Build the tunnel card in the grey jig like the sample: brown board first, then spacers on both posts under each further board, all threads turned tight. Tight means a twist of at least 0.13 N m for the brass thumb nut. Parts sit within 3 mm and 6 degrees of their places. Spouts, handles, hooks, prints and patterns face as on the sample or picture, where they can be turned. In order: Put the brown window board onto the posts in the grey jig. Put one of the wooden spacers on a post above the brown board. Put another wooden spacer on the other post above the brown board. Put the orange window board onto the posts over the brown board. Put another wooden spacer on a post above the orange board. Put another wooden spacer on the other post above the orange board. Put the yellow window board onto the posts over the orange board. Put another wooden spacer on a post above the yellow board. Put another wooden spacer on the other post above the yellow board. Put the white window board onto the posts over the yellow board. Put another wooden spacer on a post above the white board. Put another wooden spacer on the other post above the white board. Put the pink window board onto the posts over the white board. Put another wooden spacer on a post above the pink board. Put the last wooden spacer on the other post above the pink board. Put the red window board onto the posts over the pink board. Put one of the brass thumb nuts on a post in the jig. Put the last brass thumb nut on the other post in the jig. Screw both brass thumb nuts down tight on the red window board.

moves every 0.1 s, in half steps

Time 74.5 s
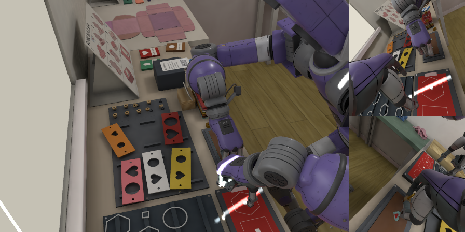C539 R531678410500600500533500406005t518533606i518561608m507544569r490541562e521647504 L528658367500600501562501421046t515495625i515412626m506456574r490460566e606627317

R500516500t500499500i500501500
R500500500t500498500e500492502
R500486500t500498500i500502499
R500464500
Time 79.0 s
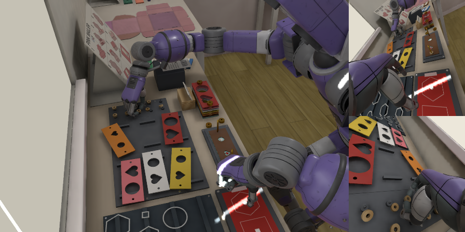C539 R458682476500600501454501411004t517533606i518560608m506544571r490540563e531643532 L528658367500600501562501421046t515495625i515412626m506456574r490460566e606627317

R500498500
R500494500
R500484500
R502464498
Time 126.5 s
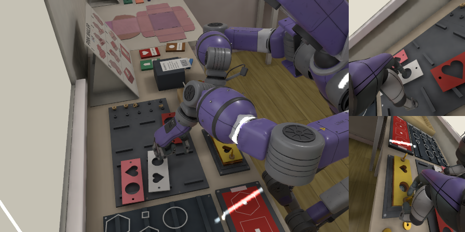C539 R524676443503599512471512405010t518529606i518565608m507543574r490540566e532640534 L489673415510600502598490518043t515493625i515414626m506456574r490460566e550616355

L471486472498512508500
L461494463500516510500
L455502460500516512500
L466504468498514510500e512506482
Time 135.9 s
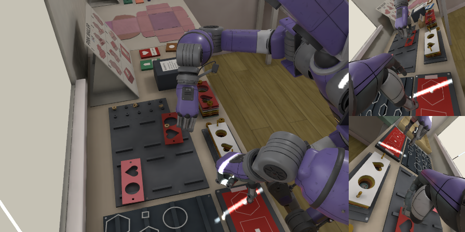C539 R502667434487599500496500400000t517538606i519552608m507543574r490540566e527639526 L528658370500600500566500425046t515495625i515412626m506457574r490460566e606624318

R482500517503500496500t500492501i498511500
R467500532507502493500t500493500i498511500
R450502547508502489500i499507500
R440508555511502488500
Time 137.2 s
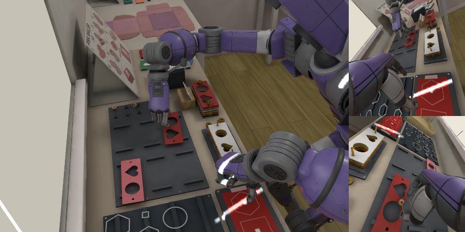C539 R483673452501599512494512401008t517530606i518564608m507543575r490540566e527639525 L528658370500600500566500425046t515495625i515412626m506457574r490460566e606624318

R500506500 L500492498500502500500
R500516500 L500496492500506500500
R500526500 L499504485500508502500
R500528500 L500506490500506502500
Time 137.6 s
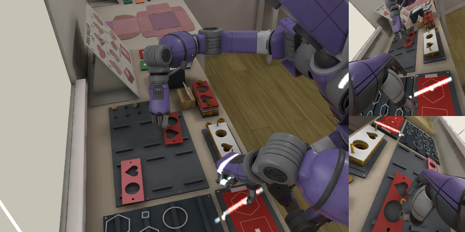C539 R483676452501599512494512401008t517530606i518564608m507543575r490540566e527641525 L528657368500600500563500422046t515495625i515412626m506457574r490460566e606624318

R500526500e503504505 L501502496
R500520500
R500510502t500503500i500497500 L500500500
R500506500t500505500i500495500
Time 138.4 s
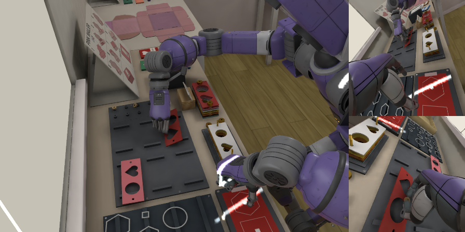C539 R483680452501599512494512401003t517533607i518560608m507543574r490540566e528642526 L528658367500600500562500422046t515495625i515412626m506457574r490460566e607624318

Rt501501499i501498499m500500497r500500497
Rr500500497
Rm500500497r500501498
Rr500501498
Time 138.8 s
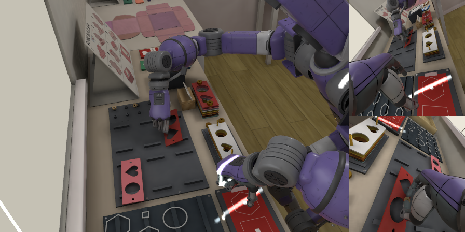C539 R483680452501599512494512401003t518533606i519559608m507543571r490541562e528642526 L528658367500600500562500422046t515495625i515412626m506457574r490460566e607624318

hold
R500498500
R502494500
R503486496
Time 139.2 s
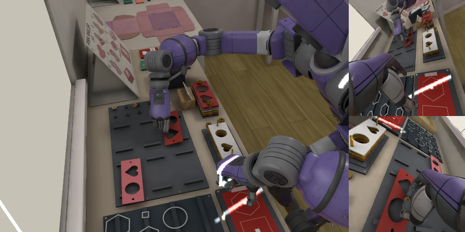C539 R484679452501599512494512401003t518533606i519559608m507543570r490541561e528641526 L528658367500600500562500422046t515495625i515412626m506457574r490460566e607624318

R513468488500498500500
R525452477500494500500
R545444458500488500500
R565448440500484500500
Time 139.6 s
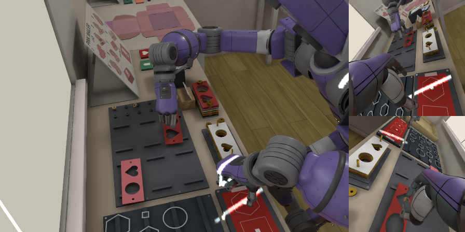C539 R491669445500599512501512401003t518533606i519559608m507543570r490541561e526638524 L528658368500600500562500422046t515495625i515412626m506457574r490460566e607624318

R578464428500480500500
R583484423500480500500e482490460
R588494420500478500500e481494451
R590498418500478498500e481498443
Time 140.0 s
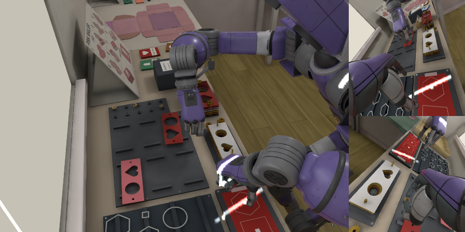C539 R510665428497599512517513402003t518533606i519559608m507543570r490541561e522636515 L528658368500600500562500422046t515495625i515412626m506457574r490460566e607624318

R588500420498478498500e482498437
R581502425498480500500
R571500435498482500500
R557500450500486498500
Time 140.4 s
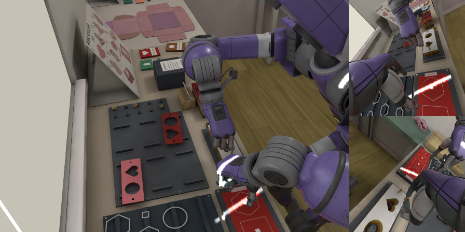C539 R527665412496599512530512406003t518533606i519559608m507543570r490541561e519636501 L528658367500600500562500422046t515495625i515412626m506457574r490460566e607624318

R537500467500492500500
R518500483500496500500
hold
hold
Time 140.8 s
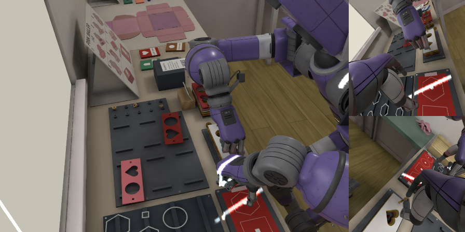C539 R530665409496599512533513407003t518533606i519559608m507543570r490541561e518636496 L528658367500600500562500422046t515495625i515412626m506457574r490460566e607624318

R500500500498500500500
R500500500
hold
R500500500498500502500
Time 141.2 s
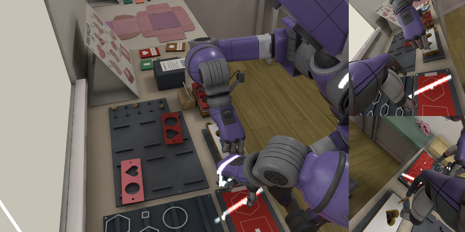C539 R530665409496599511533512406003t518533606i519559608m507543570r490541561e518636496 L528658367500600500562500422046t515495625i515412626m506457574r490460566e607624318

R502500500493500505500
R504500503486500509500
R503500505483498513500
R505500505481498514500
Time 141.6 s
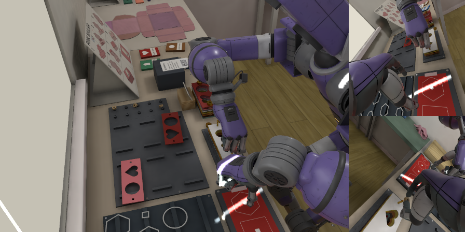C539 R531665409488599500534504406003t518533606i519559608m507543570r490541561e519638500 L528658367500600500562500422046t515495625i515412626m506457574r490460566e607624318

R505502503481500512500
R504506503486500507500
R502510500491500504500
R502514500
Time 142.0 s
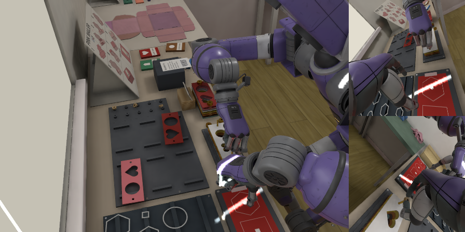C539 R531667409483598491533498406003t518533606i519559608m507543570r490541561e520641506 L528658367500600500562500422046t515495625i515412626m506457574r490460566e607624318

R500516500500500502500
R500522500t500501500i500499500
R500528500t500499500i500501500e503508505
R500524500t500498500i500502500
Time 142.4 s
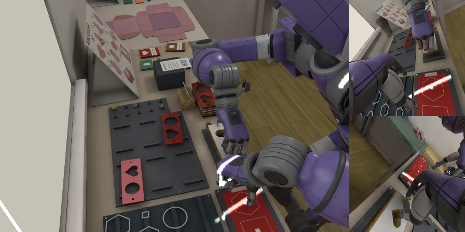C539 R531672409482598491533498406004t518532606i519560608m507543570r490541561e521643506 L528658367500600500562500422046t515495625i515412626m506457574r490460566e607624318

R500514500t500499500m500500501r500500501
R500500500t500498500i499504500m500500502r500499503
R500486502m500500503r500499503
R495474503500502500500m500500503r500500503
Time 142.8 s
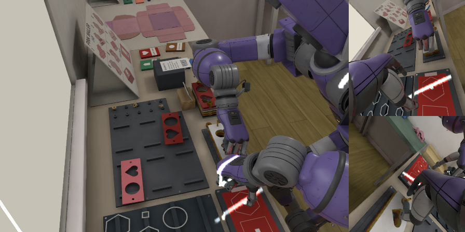C539 R531671410482598491533498406008t518530606i518564608m507543572r490540564e521643507 L528658367500600500562500422046t515495625i515412626m506457574r490460566e607624318

R491468506500506500500r500500502
R474478519500518498500
R452492535501530496500
R430498551501544496500
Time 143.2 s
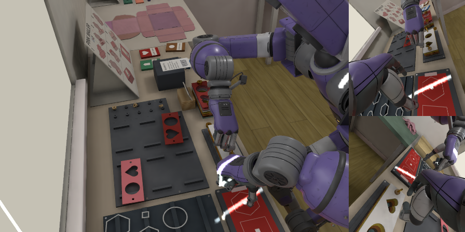C539 R523667415483598495516497401008t518530606i518564608m507543574r490540566e522641511 L528658367500600500562500422046t515495625i515412626m506457574r490460566e607624318

R416500562501554496500
R408500569501558494500
R406500573501560494500e521488555
R406500573501562496500
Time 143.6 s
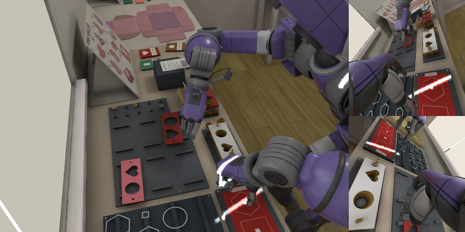C539 R503667431486599502472498404008t518530606i518564608m507543574r490540566e526639523 L528658367500600500562500422046t515495625i515412626m506457574r490460566e607624318

R408498571499560496500
R404500572499560496500
R406500571499560496500
R406500571496562497500
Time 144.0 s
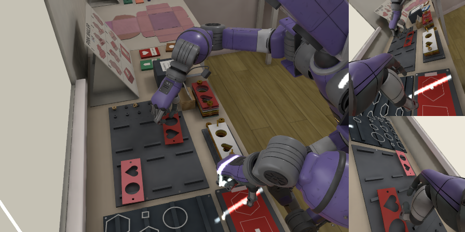C539 R482667447493600506431499427008t518530606i518564608m507543574r490540566e529638529 L528658367500600500562500422046t515495625i515412626m506457574r490460566e607624318

R408500569496560497500e503490507
R408500571496560497500
R406498571496562497500
R406500569496560499500
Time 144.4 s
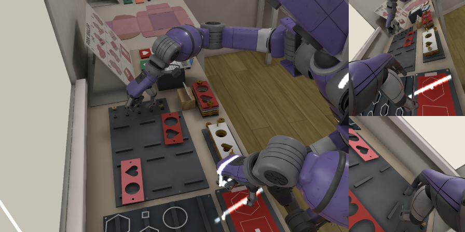C539 R464667461498600505408500461008t518530606i518564608m507543574r490540566e529637529 L528658367500600500562500422046t515495625i515412626m506457574r490460566e607624318

R408502569496560499500
R406506571496560499500
R409512567496558501500
R423524556498550502500e482496460
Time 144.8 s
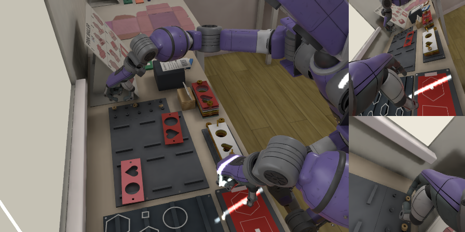C539 R442669478501600501401501510008t518530606i518564608m507543574r490540566e525636522 L528658367500600500562500422046t515495625i515412626m506457574r490460566e607624318

R440532543498540502500
R462528527500526502500
R482518509502512502500
R494508501
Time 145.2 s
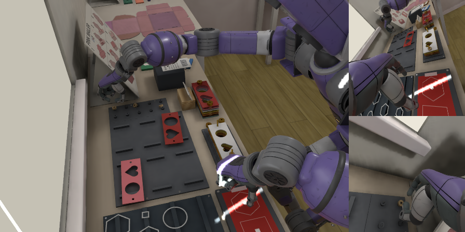C539 R435674483500600500404500527008t518530606i518564608m507543574r490540566e523637516 L528658367500600500562500422046t515495625i515412626m506457574r490460566e607624318

hold
hold
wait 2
R498504500
R498508500
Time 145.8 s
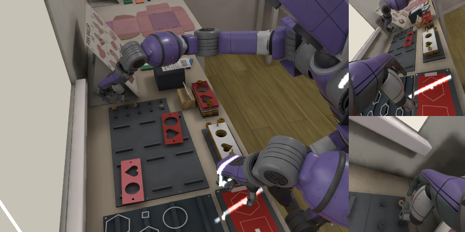C539 R435674483500600500404500527008t518530606i518564608m507543574r490540566e523637516 L528658367500600500562500422046t515495625i515412626m506457574r490460566e607624318

R500516500
R500524500
R500528500
R500526498
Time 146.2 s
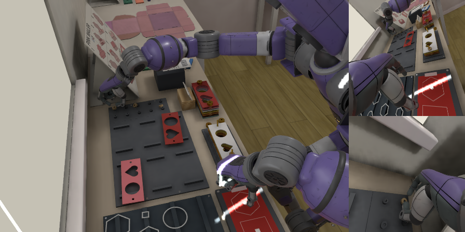C539 R435678483500600501404500527008t518530606i518564608m507543574r490540566e523639516 L528658367500600500562500422046t515495625i515412626m506457574r490460566e607624318

R500520500
R500512500t500503500i500497500
Rt499505500i500495500
R500502500t500504500
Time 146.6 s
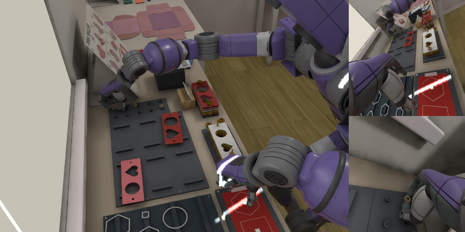C539 R435682483500600500404500527005t518533606i518562608m507543574r490540566e523641516 L528658367500600500562500422046t515495625i515412626m506457574r490460566e607624318

Rt500501500i501495500
Rt500499499i500498499
Rm499500498r500500498
Rt500502499i500498499r500500497
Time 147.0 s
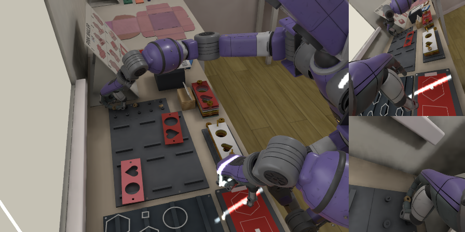C539 R435682483500600500404500527004t517532606i518559608m507543574r490540566e523641516 L528658367500600500562500422046t515495625i515412626m506457574r490460566e607624318

Rm500500497
Rr500501498
Rm500501498
R500494500 L493500503500498500500
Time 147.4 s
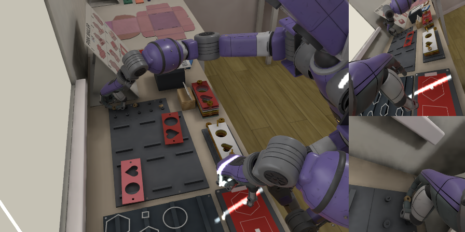C539 R435682483500600501404500527004t517533606i518559608m506544570r490541562e523641516 L528658367500600500562500422046t515495625i515412626m506457574r490460566e607624318

R500486498r500500499 L482500507500492500500
R502466498498498500500 L460500516500482500500
R509448496498494500500 L437500528500472500500
R529442488500486500500 L415500538500462500500
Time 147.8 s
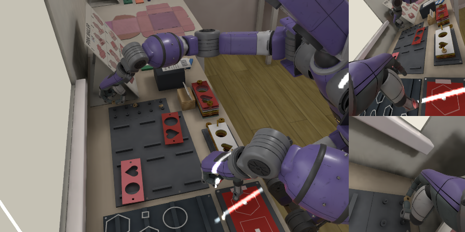C539 R436675483500600500403500525004t517533606i518559608m506544569r490541561e523638517 L519658371500600500572500430046t515495625i515412626m506457574r490460566e599623319

R551444478500476500500e514478542 L397502546500454500500e408474530
R574464466500462498500e525488556 L388500549500450500500
R594482458500450498500e532500562 L386500550500450502500
R605494454500446498500 L388504549500450502500
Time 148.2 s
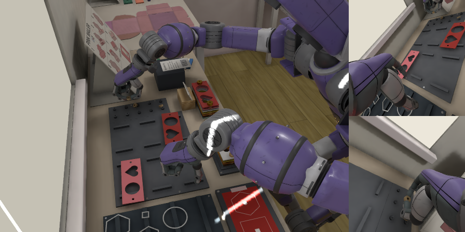C539 R454666475499600500400499493004t517533606i518559608m506544569r490541561e529636528 L493658383501600500593499464046t515495625i515412626m506457574r490460566e578617328

R610500451500444498500 L388510549500450502500
R613502448498442498500 L386528548500448502500
R608502449498444498500 L393544545498452502500
R613500448498442498500e523500529 L404550542498458502500e423510595
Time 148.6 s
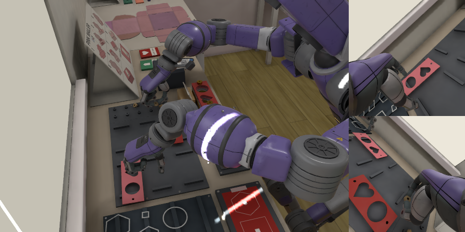C539 R475666465499600500410499457004t517533606i518559608m506544569r490541561e535638538 L471663392501600500600499496046t515495625i515412626m506457574r490460566e557616346

R612502450498442498500e520496524 L424548533500466502500
R613502448498444498500 L451534521499476504500
R610502449500444498500 L476518507500488502500
R610500449500444498500 L492508500500496502500
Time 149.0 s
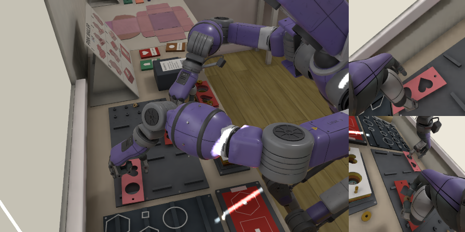C539 R503667453499600501439500420004t517533606i518559608m506544569r490541561e538638541 L460671397501600500599499515046t515495625i515412626m506457574r490460566e547619359

R606500450498446498500
R595500456498452498500
R574502466500462498500
R550502477500474498500
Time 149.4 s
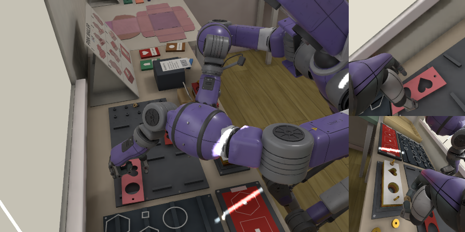C539 R521667444499600500468500405004t517533606i518559608m506544569r490541561e536639539 L460671397500600500599500515046t515495625i515412626m506457574r490460566e547619359

R523500488498488498500
R509500496
R502500498500498498500
hold
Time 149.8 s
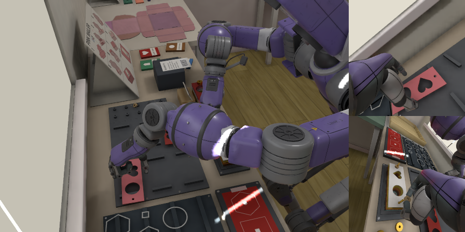C539 R523667443500600500472500404004t517533606i518559608m506544569r490541561e535639538 L460671397500600500599500515046t515495625i515412626m506457574r490460566e547619358

hold
R502500498 L500506500
R504502499 L500512502
R504506499e502496502 L500524500
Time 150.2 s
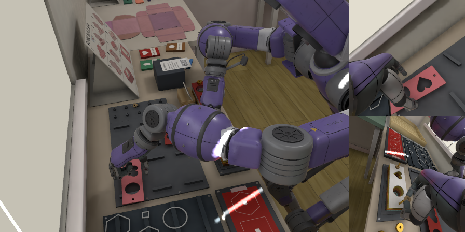C539 R524667443500600500472500404004t517533606i518559608m506544569r490541561e535639538 L460673397500600500599500515046t515495625i515412626m506457574r490460566e547620359

R504510499 L498530500
R502514498 L500526500
R500516500 L500516500t500499500i500501500
R500520500t500501500i500499500 L500506500t500497500i500503500
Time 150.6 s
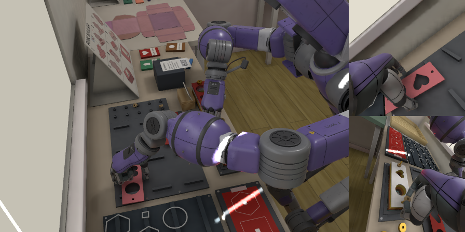C539 R524670443500600500472500404004t517533606i518560608m506544569r490541561e536640538 L459678397500600500599500515045t515495625i515412626m506457574r490460566e547622358

R502524500t500499500i500501500 L500502500
R500520500t500498500 L500502500t500497500i500503500
R500512500t500497500i500502499 Lt500497500i500504500
R500506500t500497500i500503500
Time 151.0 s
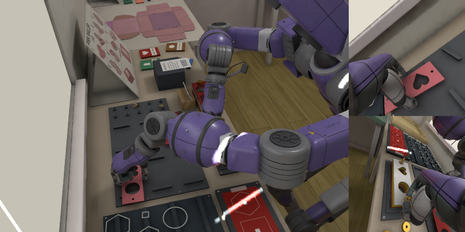C539 R524674443500600500472500404007t517531606i518561608m506544569r490541561e536642539 L459678397500600500599500515040t515491625i515416626m506457574r490460566e547622358

Ri499504500m500500501r500500501 Lt500497500i500504500
Rm500500503r500499503 Li500504500
Rm500500503r500499503 Lt500497500i500500499
Rt500499500i500502500r500500503 Li500503500m500500499r500500499
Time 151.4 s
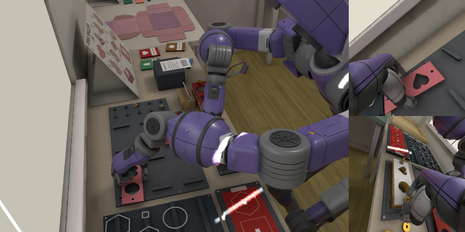C539 R524674443500600500472500404011t517529606i517565608m506544572r490540564e537642539 L459678397500600500599500515037t515489625i515418625m506457574r490460566e547622358

R498494502m500500502r500500502 Li500503500m500500498r500500498
R495486505500502500500 L500498500i500505500m500500497r500500497
R483470515500504500500 L500492500m500500497
R468456526500504500500 L504484503500502500500t500497500r500499498
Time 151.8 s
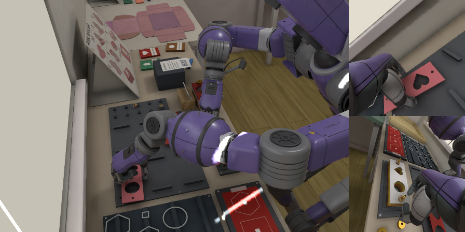C539 R522669445500600500470500405012t517528606i517566608m506544574r490540566e537641540 L460677397500600500599500514037t515490625i515420625m506456571r490460563e547622358

R446456544502508500500 L516468509500510500500i500503500
R431466559502510498500 L534452515500520500500
R418478569502512500500 L560440525500534500500e528464461
R416494573502512500500 L580438537500546500500e539462451
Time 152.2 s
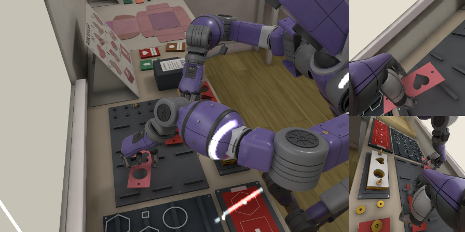C539 R506663459500600501463501407012t517528606i517566608m506544574r490540566e541637545 L469666401499600500600501494037t515490625i515419626m506457570r490459562e551617353

R416500573502514498500 L595450544500556498500
R416500573502514498500e510492510 L603468546500560498500
R414504572502512500500 L608482549500564498500
R420510569504512501500 L608494549500564498500
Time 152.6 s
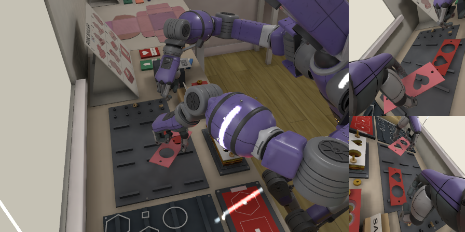C539 R487663475502600502454503411012t517528606i517566608m506544574r490540566e544636547 L492660412499600500587500451037t515490625i515419626m506457570r490459562e560614342

R433526558504510501500 L608500549500564498500e526510473
R448538543502508500500 L608502549500564498500e521508478
R470542525 L599500547500564498500e511510488
R485540511 L588502540500564498500e503512495
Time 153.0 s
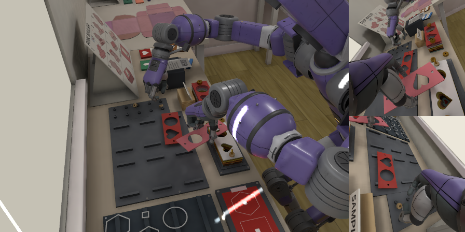C539 R478670483503600503450504413012t517528606i517566608m506544574r490540566e543638547 L512660421499600499560500420037t515490625i515419626m506457570r490459562e565616337

R495530503502502502500 L565502530500564498500
R500516500 L541502519500564498500
R500506500500500500500 L518500510500562498500
L507500504500562498500
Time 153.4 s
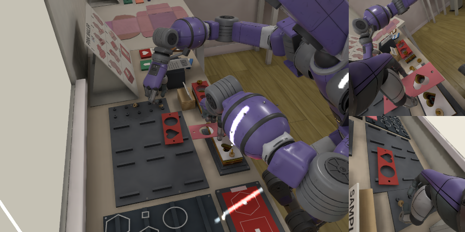C539 R477675483502600504449504414012t517528606i517566608m506544574r490540566e544639547 L522660425499600500510500400037t515490625i515419626m506457570r490459562e562621339

L502502502500562498500
L500502500500564498500e464516537
L500500500500564500500
L500500500500562500500
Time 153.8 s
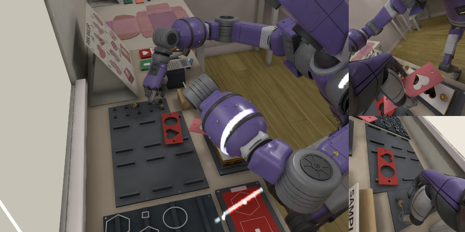C539 R477675483502600504449504414012t517528606i517566608m506544574r490540566e544639547 L523660425500600500462500407037t515490625i515419626m506457570r490459562e555625346

L500502500500562500500
L500502500500562500500e468500548
L500500500500564500500
L500500500498562502500
